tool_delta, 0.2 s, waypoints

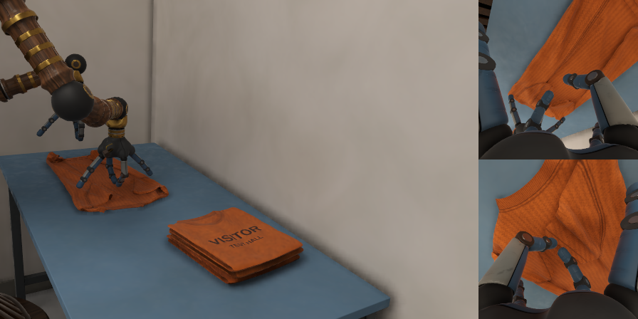R -415 635 1654, 0 100 0, -65 0 76, 8, tips 0 -16 174, 142 0 161, 0 12 171, -141 0 161. L -607 513 1825, 6 99 -12, -46 13 88, 35, tips 0 27 179, 146 0 158, 0 -28 179, -146 0 157. Base. Camera 1489, 2 30 96, 100 -7 0

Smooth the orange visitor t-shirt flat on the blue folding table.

R500501509500500500520t500492505i504500496m500513507r496500496 L500500500500500500501i500500501m500500500r501500501 B500500500
